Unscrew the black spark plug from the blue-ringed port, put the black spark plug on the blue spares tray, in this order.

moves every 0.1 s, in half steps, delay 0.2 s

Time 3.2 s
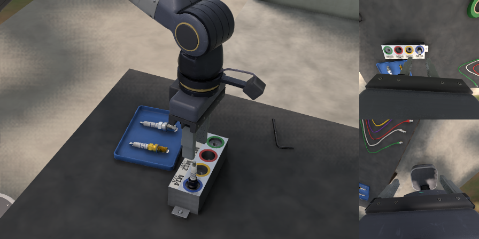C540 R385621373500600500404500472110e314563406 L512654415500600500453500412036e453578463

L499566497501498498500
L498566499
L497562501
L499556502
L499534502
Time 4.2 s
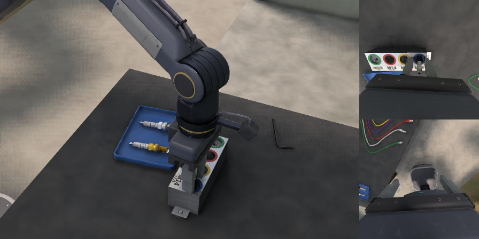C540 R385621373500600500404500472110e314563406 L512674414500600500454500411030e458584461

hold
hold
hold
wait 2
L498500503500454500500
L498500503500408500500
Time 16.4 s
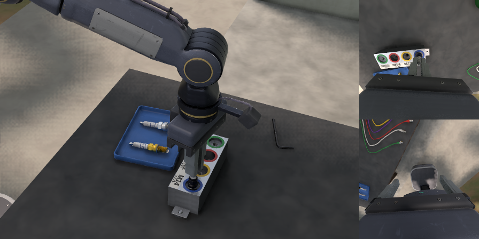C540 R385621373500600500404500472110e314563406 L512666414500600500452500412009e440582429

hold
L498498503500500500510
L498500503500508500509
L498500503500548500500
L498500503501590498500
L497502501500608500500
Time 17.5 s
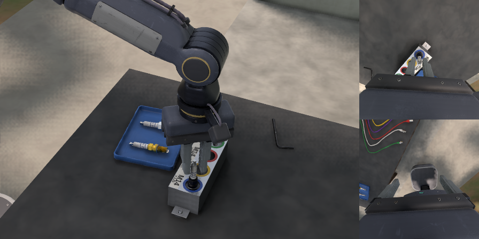C540 R385621373500600500404500472110e314563406 L512666414500600500400500497018e443580437

L497500501500612500500
L499500502498612499500
L496500502498614499500
L496500502500612500500
L497500501500612500500
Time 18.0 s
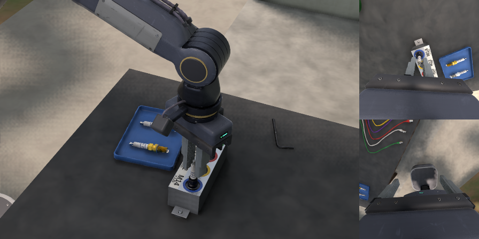C540 R385621373500600500404500472110e314563406 L513666414500600500448500585018e446578444

L499502502500614500500
L499500502500614500500
L497500501501614498500
L497500501501614498500
L496500502500614500500
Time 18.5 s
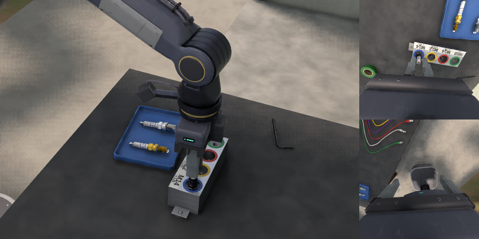C540 R385621373500600500404500472110e314563406 L513666414500600500547500588018e449578449

L498500503500614500500
L497500501500614500500
L497500501500612500500
L497500501500612500500
L497500501498614499500
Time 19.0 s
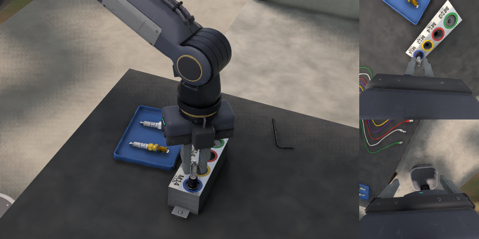C540 R385621373500600500404500472110e314563406 L512666414500600500600500503018e452579454

L497500501498614499500
L498500503500614500500
L499500502500610500500
L497502501500612500500
L497502501498614499500
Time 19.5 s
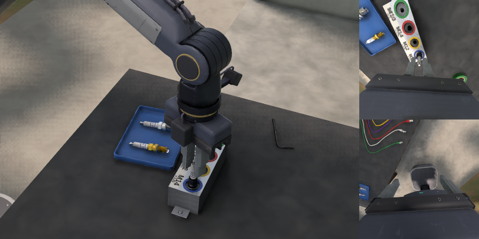C540 R385621373500600500404500472110e314563406 L512666414500600500552500415018e454580458

L496500502498614499500
L498500503501604498500
L497500501501568498500
L497500501500526500500
L497500501
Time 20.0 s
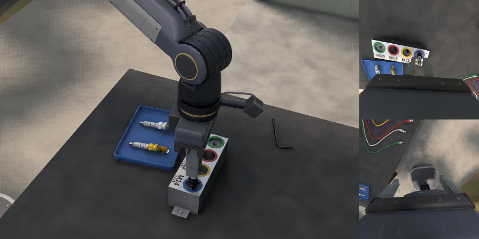C540 R385621373500600500404500472110e314563406 L512666415500600500458501409018e456581462

L499500502500500500482
hold
hold
hold
hold
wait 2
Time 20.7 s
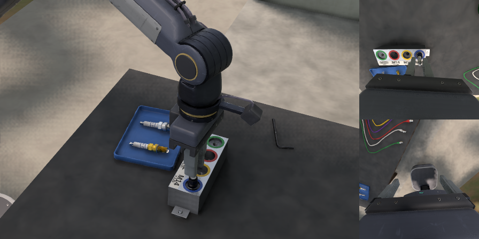C540 R385621373500600500404500472110e314563406 L513666415500600500454500411018e456581462

hold
hold
hold
L498500503500452500500
L498500503500406500500
L498498503500388500500
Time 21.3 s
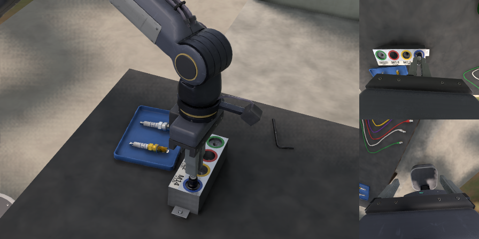C540 R385621373500600500404500472110e314563406 L512666414500600500466500406009e456581461

L498496503500386500500
L498496503500388500500
L498496503500384500500
L498496503500384500500
L498496503502386501500
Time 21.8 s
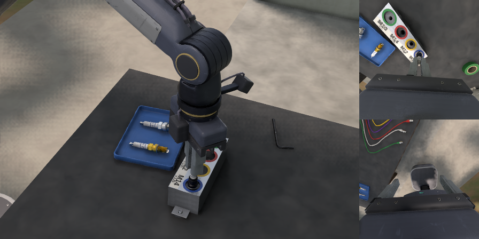C540 R385621373500600500404500472110e314563406 L512666414500600499564500423009e453579458

L498496503502388501500
L499496502501386498500
L499496502501384498500
L499496502500386500500
L498496503500386500500
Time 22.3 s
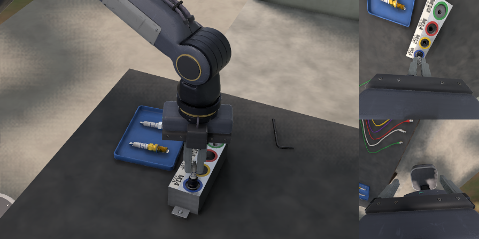C540 R385621373500600500404500472110e314563406 L512666414500600500599500516009e451578453

L498496503500386500500
L499496502500386500500
L499496502500386500500
L499496502500386500500
L499496502500388500500
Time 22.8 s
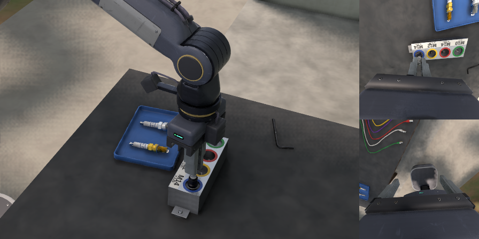C540 R385621373500600500404500472110e314563406 L512666414500600500535500594009e448578448

L498496503500388500500
L498496503500386500500
L498496503500384500500
L498496503500388500500
L498496503500388500500
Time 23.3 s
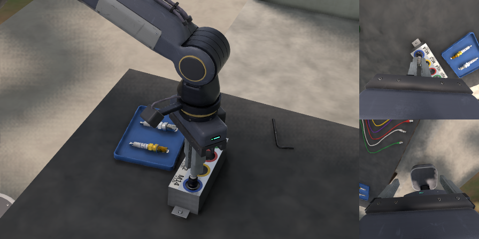C540 R385621373500600500404500472110e314563406 L512666414500600500436500577009e446578442

L498496503500388500500
L498496503500386500500
L498496503500386500500
L498496503502384501500
L498496503502386501500
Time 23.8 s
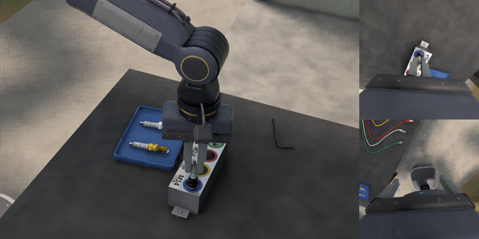C540 R385621373500600500404500472110e314563406 L512666414500600499401500484009e443579437

L498496503500388500500
L498496503501396498500e485508472
L498496503502434501500
hold
L498496503500496500500
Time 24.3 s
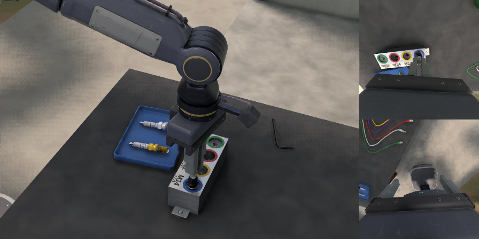C540 R385621373500600500404500472110e314563406 L512665414500600500452500412009e440582430

hold
L498496503501500498510
L498498503501500498509
L498502503500508500500
L498502503500548500500
L498502503500590500500
